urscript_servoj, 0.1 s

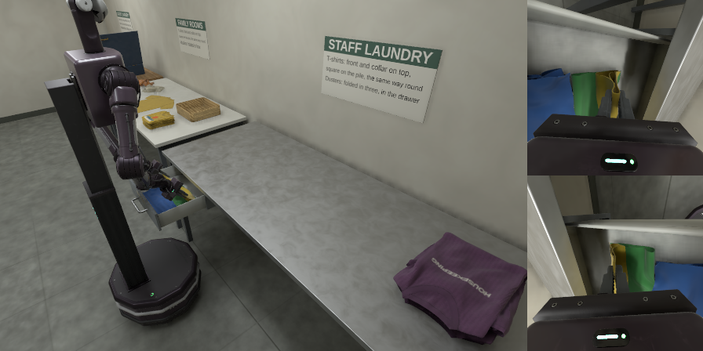R joints -17 28 -66 83 40 -21 -52, 251 -99 743, 63 11 -77, -77 -4 -64, 4. L joints -19 32 -65 85 43 -20 -47, 241 141 745, 64 -6 -76, 77 3 64, 11. Torso joints 901. Base. Camera -165 -1433 1693, 49 69 -54, 80 -60 -4
servoj([-0.2950, 0.4831, -1.1438, 1.4493, 0.7014, -0.3583, -0.9124]) # right
rq_move(247) # right
servoj([-0.3341, 0.5528, -1.1337, 1.4758, 0.7526, -0.3460, -0.8211]) # left
rq_move(228) # left
set_torso([0.901])
set_base([0.000, 0.000, 0.0000])

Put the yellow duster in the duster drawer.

servoj([-0.2994, 0.4784, -1.1471, 1.4360, 0.7057, -0.3480, -0.9095]) # right
rq_move(245) # right
servoj([-0.3389, 0.5477, -1.1364, 1.4603, 0.7566, -0.3335, -0.8159]) # left
rq_move(235) # left
